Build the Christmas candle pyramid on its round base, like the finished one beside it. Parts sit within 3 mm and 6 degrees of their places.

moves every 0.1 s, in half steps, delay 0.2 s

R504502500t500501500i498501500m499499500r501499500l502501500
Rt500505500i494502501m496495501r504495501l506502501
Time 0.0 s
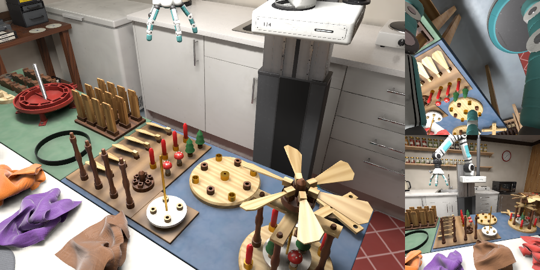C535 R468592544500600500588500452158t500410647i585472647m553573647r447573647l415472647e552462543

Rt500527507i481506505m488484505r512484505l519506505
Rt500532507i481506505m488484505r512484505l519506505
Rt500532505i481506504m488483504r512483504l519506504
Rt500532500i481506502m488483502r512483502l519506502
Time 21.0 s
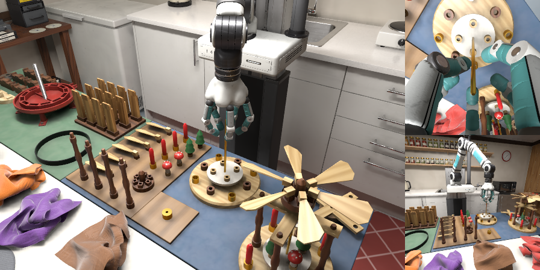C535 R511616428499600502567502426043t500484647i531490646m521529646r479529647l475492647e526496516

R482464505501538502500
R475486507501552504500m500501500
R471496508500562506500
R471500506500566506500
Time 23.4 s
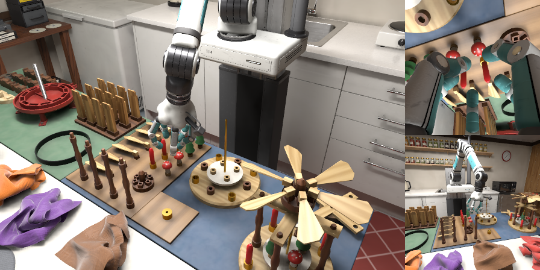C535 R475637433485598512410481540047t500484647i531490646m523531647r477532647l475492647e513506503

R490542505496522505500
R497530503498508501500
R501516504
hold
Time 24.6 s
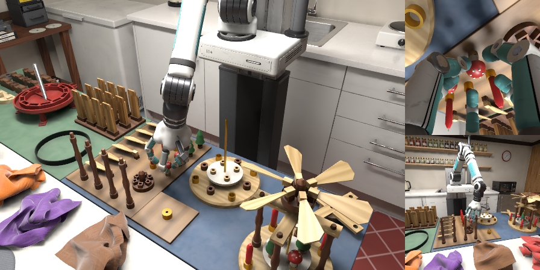C535 R472653433484598512421480557047t500484647i531490646m523531647r477532647l475492647e509514496

R501508504
hold
hold
hold
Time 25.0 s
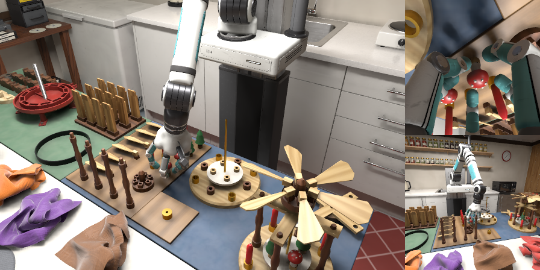C535 R472656433484598512421480557047t500484647i531490646m523531647r477532647l475492647e509517494

Rt500508500m494492500r506491500
hold
Rm495493500
hold
Rt500502499
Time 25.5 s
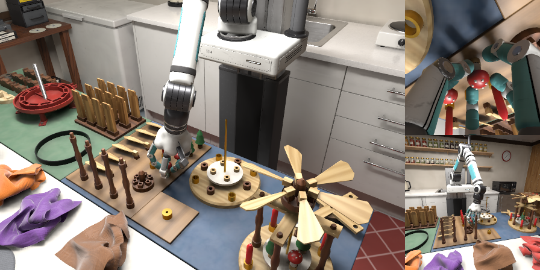C535 R472656433484598512421480557032t500490647i531490646m518525647r481525647l475492647e509517494

Rm498497499r502498499
Rt500504498m497496499r503498498
Rm497496498r504497497
Rt500505497m496496498r505497498
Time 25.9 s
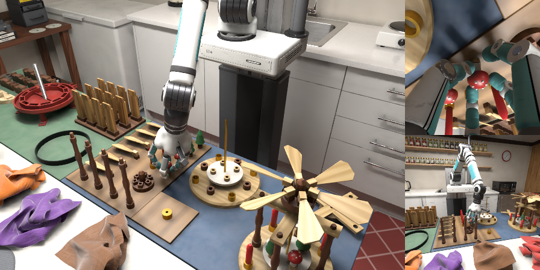C535 R472656433484598512421480557029t500491647i531490646m517524647r483523647l475492647e509517494

hold
Rm495496497r505497499
hold
R499498502
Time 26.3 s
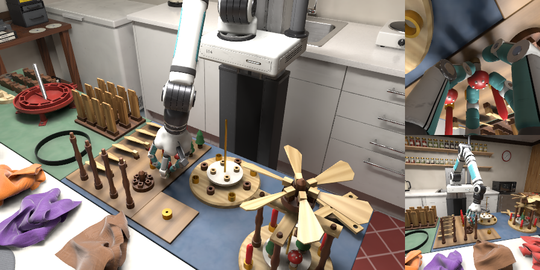C535 R472656433484598512421480557028t500492646i531490646m517523647r483524646l475492647e509517494

R499492502
R501482502
R507466496500504500500
R515452485500508500500
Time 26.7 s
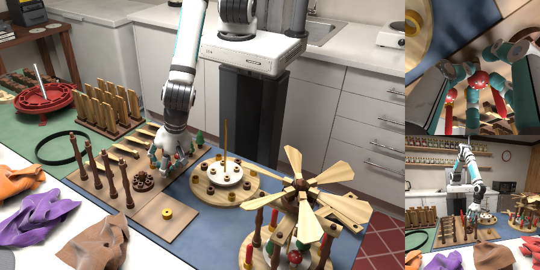C535 R472655433484598512421480557028t500492646i531490646m517523646r483524647l475492647e509516495

R526442468500514500500
R538438455501520498500
R545434444501524498500
R548434443502526499500
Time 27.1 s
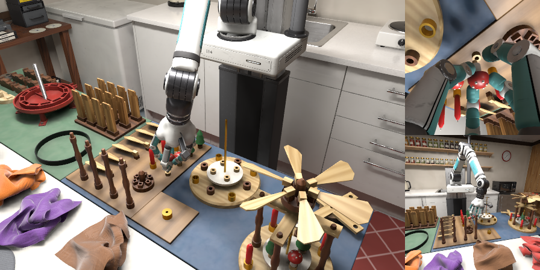C535 R477644428485598513425480564028t500492646i531490646m517523646r483524647l475492647e512513496

R552434450502526499500
R557434462502526499500
R566432481500526500500
R571432498502524501500
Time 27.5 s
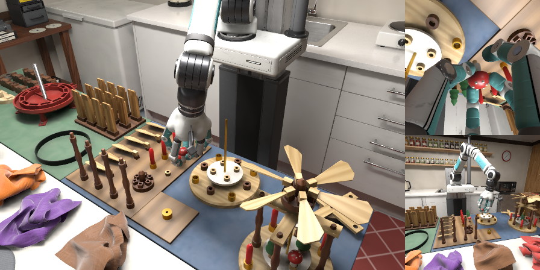C535 R489628415489598518441479578028t500492646i531490646m517523646r483524647l475492647e518513495

R575432507502524499500
R576438511502526499500
R568456511502524501500
R555482510502518501500
